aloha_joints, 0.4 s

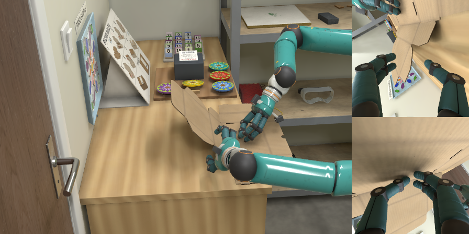R joints 108 61 -76 114 46 -53 -5, 613 -23 19, 63 42 -66, -29 91 30, 6, tips 0 -9 143, 12 15 144, -12 13 146. L joints 96 56 -47 51 140 -68 -109, 716 143 89, 20 -92 -34, 45 39 -80, 60, tips 0 39 145, 12 -38 146, -12 -38 146. Torso joints 314. Base. Camera 820 1253 801, 0 -88 -48, -100 2 -4
[1.680, 0.977, -0.825, 0.885, 2.435, -1.183, -1.895, 0.47, 0.000, 0.039, 0.145, 0.012, -0.038, 0.146, -0.012, -0.038, 0.146, 1.894, 1.067, -1.334, 1.996, 0.798, -0.918, -0.092, 0.05, 0.000, -0.009, 0.143, 0.012, 0.015, 0.144, -0.012, 0.013, 0.146, 0.314, 0.000, 0.000, 0.000]

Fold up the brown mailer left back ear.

[1.603, 1.050, -0.857, 1.106, 2.370, -1.071, -1.748, 0.47, 0.000, 0.039, 0.145, 0.012, -0.038, 0.146, -0.012, -0.038, 0.146, 1.879, 1.052, -1.355, 1.983, 0.795, -0.924, -0.098, 0.09, 0.000, -0.014, 0.145, 0.012, 0.015, 0.146, -0.012, 0.013, 0.146, 0.314, 0.000, 0.000, 0.000]
